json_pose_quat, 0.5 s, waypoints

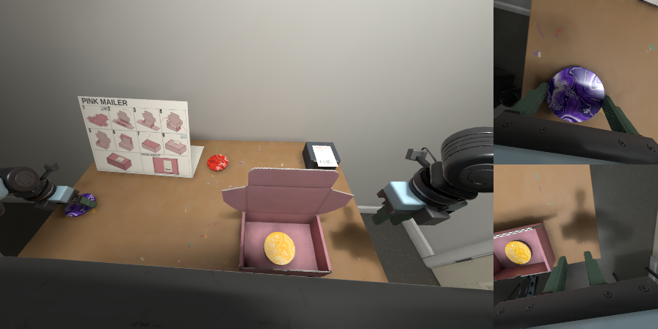R 339 -312 982, 0 0 -100, 5 -100 0, 30. L 416 638 794, 17 0 -99, 2 -100 0, 93. Base. Camera 157 4 1371, 64 4 -76, 6 -100 0
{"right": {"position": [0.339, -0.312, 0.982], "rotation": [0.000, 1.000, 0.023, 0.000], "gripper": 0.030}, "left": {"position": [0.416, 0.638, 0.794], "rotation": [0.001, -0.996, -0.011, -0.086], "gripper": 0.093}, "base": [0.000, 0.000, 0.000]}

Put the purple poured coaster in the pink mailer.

{"right": {"position": [0.339, -0.311, 0.983]}, "left": {"position": [0.416, 0.639, 0.835], "gripper": 0.084}}
